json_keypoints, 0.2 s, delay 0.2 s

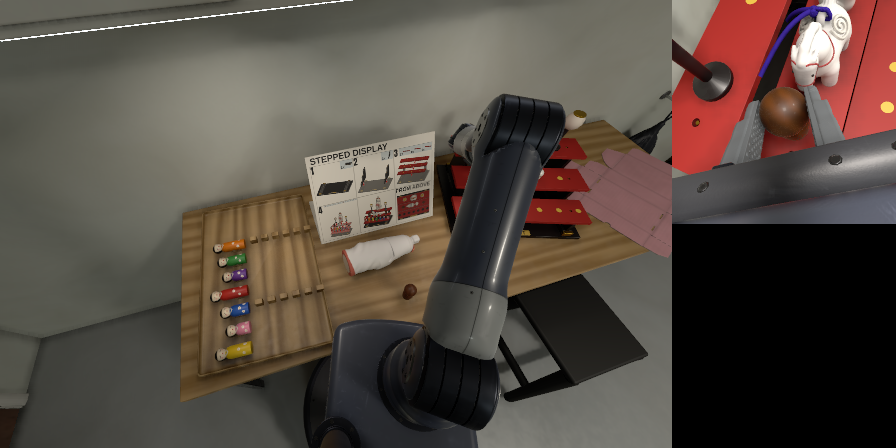R 711 -260 201, 43 -64 -64, -83 -56 0, 38. Base. Head 6 57. Camera 12 160 825, 54 6 -84, 10 -99 0
{"arm": {"points": [660.2, -184.2, 278.3, 735.4, -244.2, 200.9, 687.2, -276.7, 201.1]}, "base": [0.0, 0.0, 0.000], "head": [0.105, 0.995]}

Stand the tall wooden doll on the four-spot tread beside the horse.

{"arm": {"points": [659.1, -184.6, 275.4, 718.9, -255.0, 198.0, 701.6, -266.6, 198.1]}}
